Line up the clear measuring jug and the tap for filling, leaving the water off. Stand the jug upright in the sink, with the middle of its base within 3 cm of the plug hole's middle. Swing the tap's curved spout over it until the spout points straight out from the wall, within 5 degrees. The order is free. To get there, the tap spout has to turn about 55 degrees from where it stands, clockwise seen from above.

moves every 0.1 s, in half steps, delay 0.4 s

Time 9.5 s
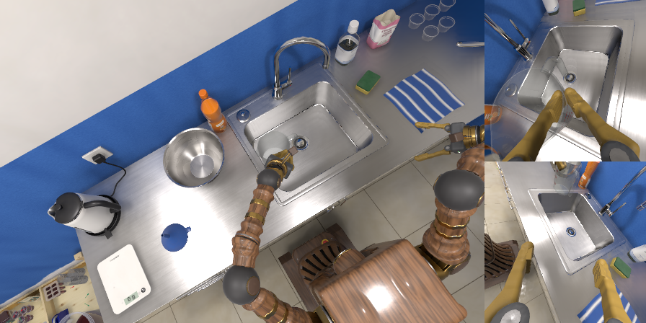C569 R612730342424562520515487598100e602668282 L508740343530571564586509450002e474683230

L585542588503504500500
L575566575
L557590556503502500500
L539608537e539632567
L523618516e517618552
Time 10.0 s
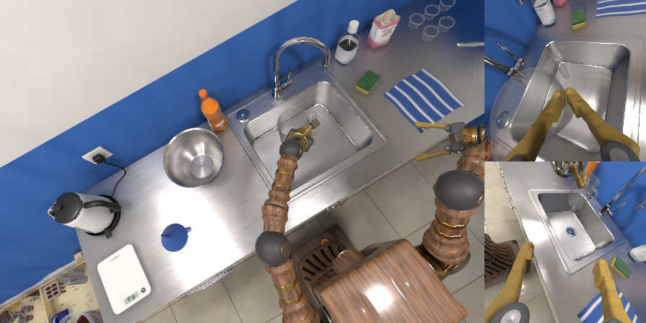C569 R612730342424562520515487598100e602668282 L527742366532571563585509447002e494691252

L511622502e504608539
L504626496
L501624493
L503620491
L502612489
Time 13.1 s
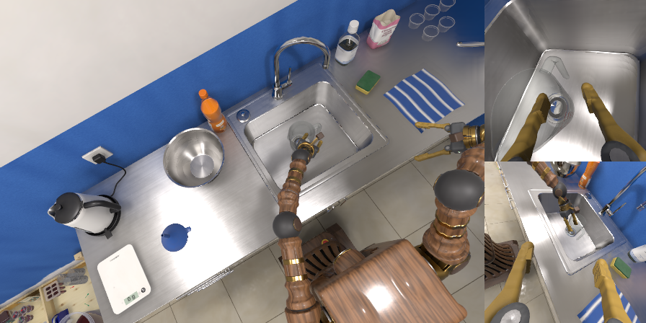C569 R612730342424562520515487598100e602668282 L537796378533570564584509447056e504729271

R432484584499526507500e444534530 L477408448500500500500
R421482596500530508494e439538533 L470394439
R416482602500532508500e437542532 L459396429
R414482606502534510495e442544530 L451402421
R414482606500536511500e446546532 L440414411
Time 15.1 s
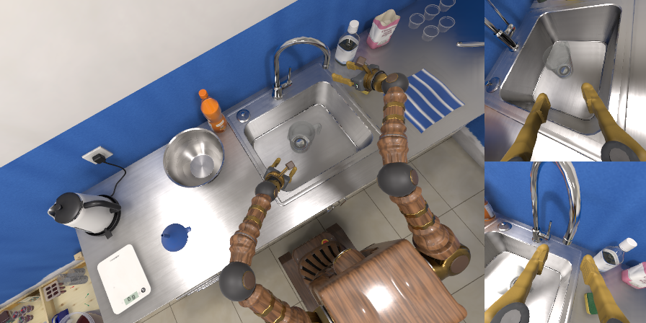C569 R556719412446550568578500562056e578689296 L504759336533570563584509446056e471686232

R503498494
hold
R501500496
R496506504
R488514519
R477526533
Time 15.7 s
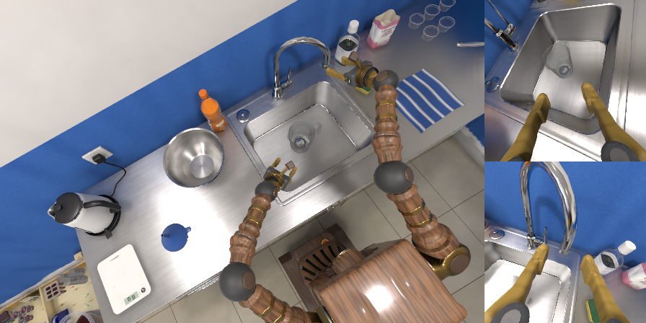C569 R553718416449549571582501558056e577691298 L504759336533571563584509446056e471686232

R470532543
R470534543
R474530536
R482522522
R490514510
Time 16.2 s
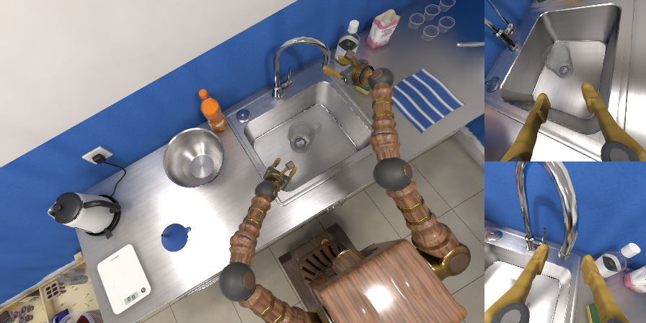C569 R550721421449549571582501558056e578694301 L504759336533571563584509446056e471686232

hold
hold
hold
R504500487500498500460
hold
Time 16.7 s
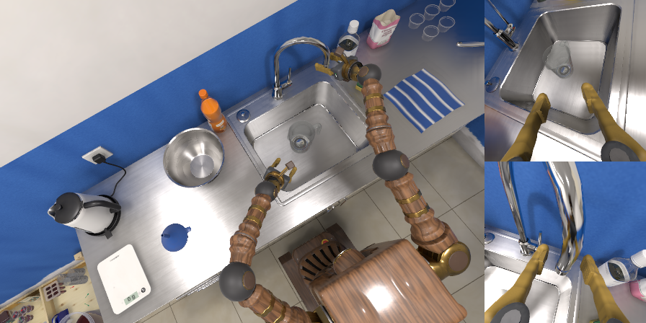C569 R545726429449549571581501558056e581703310 L504759336533571563584509446056e471686232

hold
hold
R507500487501500501500
hold
R507500487501500501496
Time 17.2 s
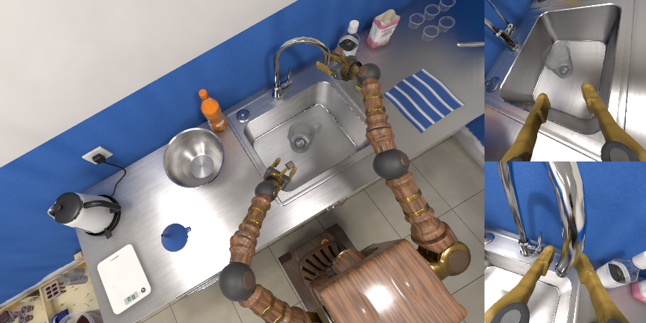C569 R545726429449549570581500559027e582704311 L504759336533571563584509446056e471686232

Re521532530
Re529524530
R508500488e536520531
Re541518533
Re539522534
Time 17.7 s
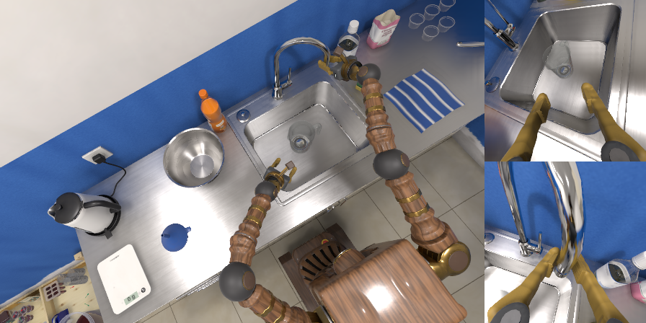C569 R545726429449549571581500559020e582704311 L504759336533571563584509446056e471686232

Re538526536
Re535530536
Re532534536
Re530538536
R510500490e525542537
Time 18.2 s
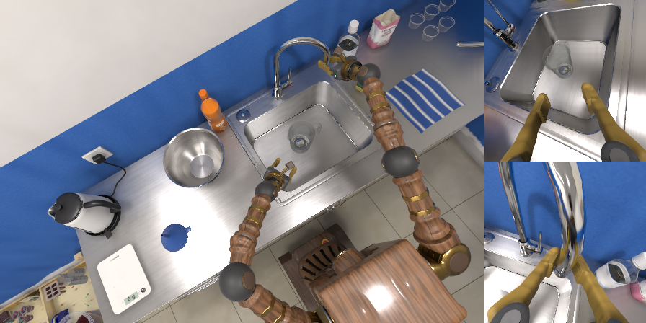C569 R545726429449549571581500559019e587700311 L504759336533571563584509446056e471686232

R509500487e518540533
R508500480500502500500e506530522
R503500465499500499500
R498500443496500496500
R490500423491500495500
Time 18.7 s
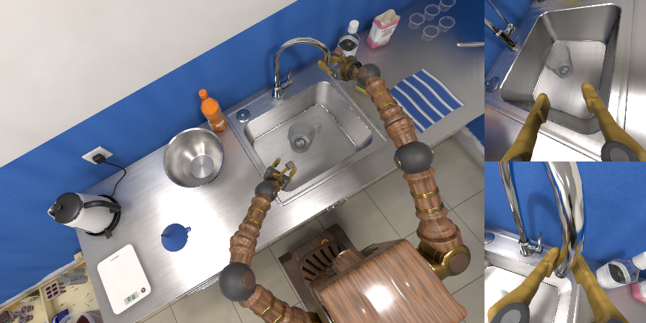C569 R545726429449549570581500559019e595697313 L504759336533571563584509446056e471686232

R480500407490500493500
R471500399488498492500
R461500398488498492500
R453500401488498492500
R445500407488498492500
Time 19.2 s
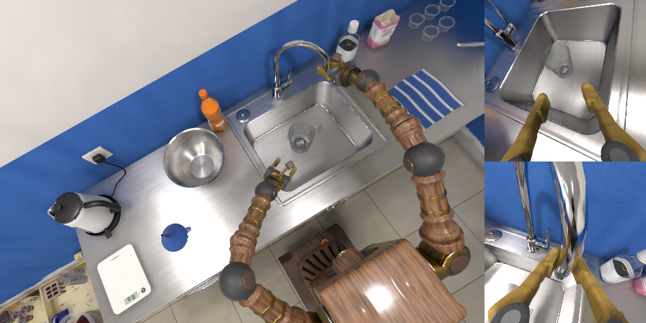C569 R542727421450552569581500559017e598689308 L504759336533571563584509446056e471686232

R439500413488498492500
R439500424488498492500
R447498437490498493500
R462498453
R475498465496498496500
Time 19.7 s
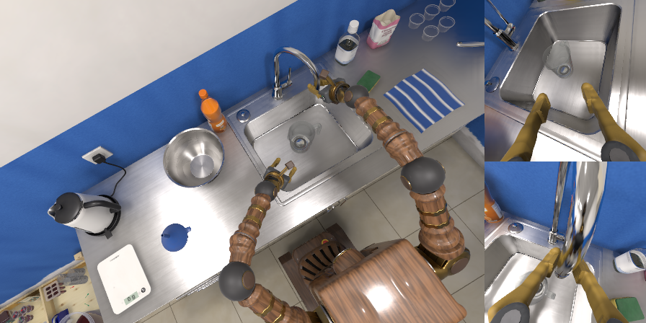C569 R532727402452560564581500559018e590679294 L504759336533571563584509446056e471686232

hold
R498498482499498499536
hold
hold
R503496494 L503498497
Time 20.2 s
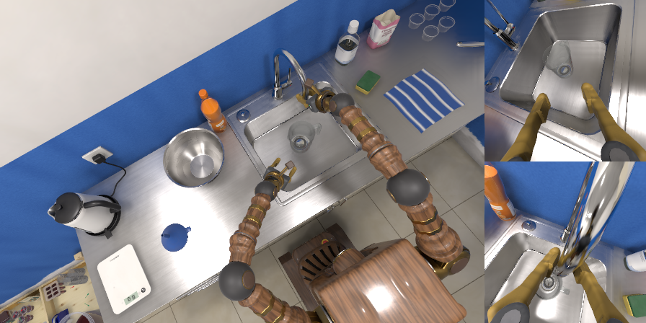C569 R522727394455565561580500559019e581680287 L504759336533571563584509446056e471686232

hold
hold
R505494491500500500504
R512488484
R522478471500500500514
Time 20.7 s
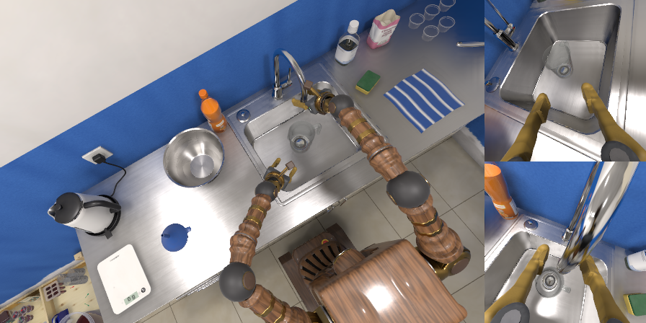C569 R521727392455565561580500560055e580680286 L504759336533571563584509446056e471686232

R537462452
R552446433501500501518
R561436420
R565434416499500501515
R560440422
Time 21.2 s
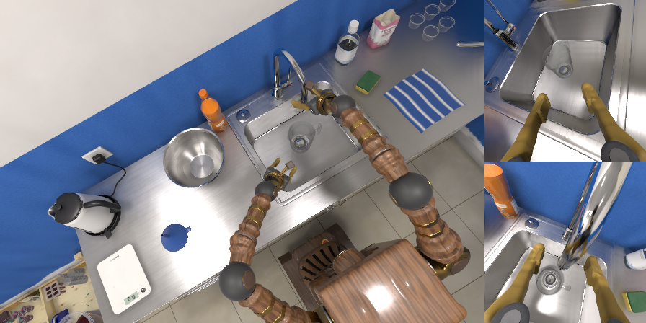C569 R523725390455565560580500560072e581679285 L504759336533571563584509446056e471686232

R549450433497500500504
R537462452
R524474468
R515486481
hold
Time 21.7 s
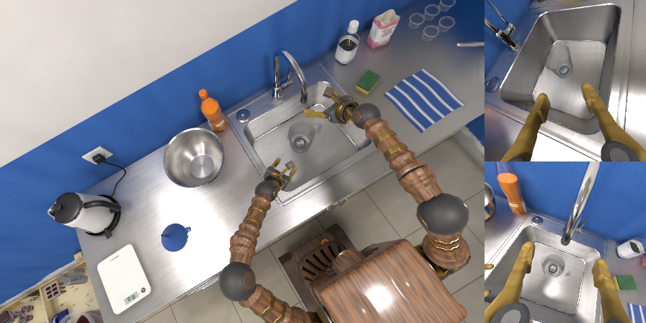C569 R535713375454565561580500560099e590667269 L505759336533571563584509446056e471686232

hold
hold
hold
hold
hold
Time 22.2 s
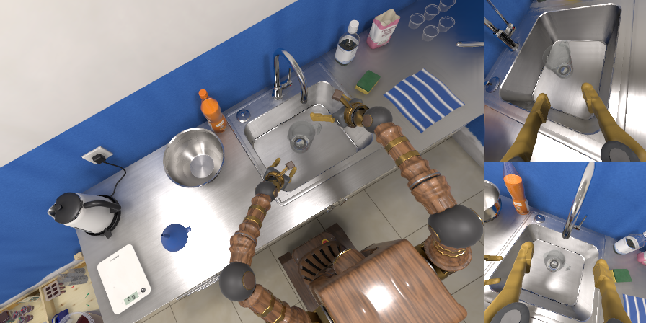C569 R538709370454565560580500560100e593664262 L504759336533571563584509446056e471686232

R503498494
R504498493
hold
hold
hold
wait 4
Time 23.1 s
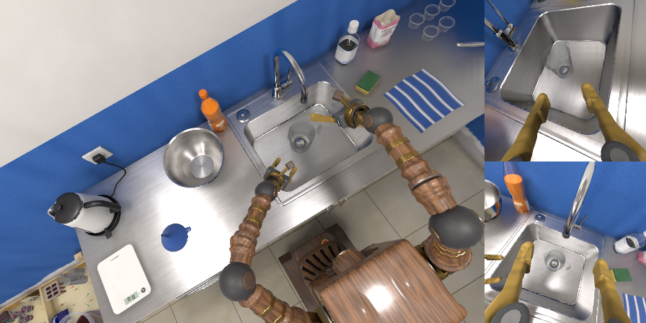C569 R539709369454565560580501560100e593664261 L504759336533571563584509446056e471686232

hold
hold
hold
hold
hold
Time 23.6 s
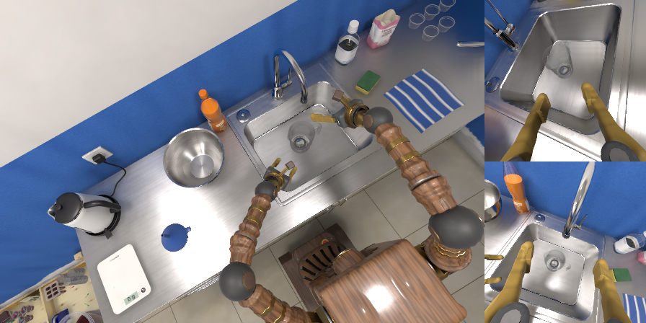C569 R539709369454565560580501560100e593664261 L504759336533571563584509446056e471686232

hold
hold
hold
hold
hold
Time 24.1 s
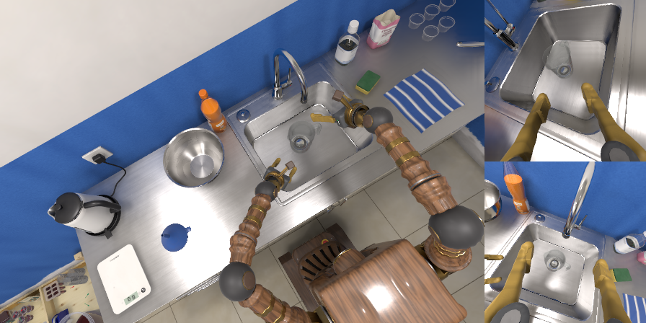C569 R539709369454565560580501560100e593664261 L504759336533571563584509446056e471686232

done
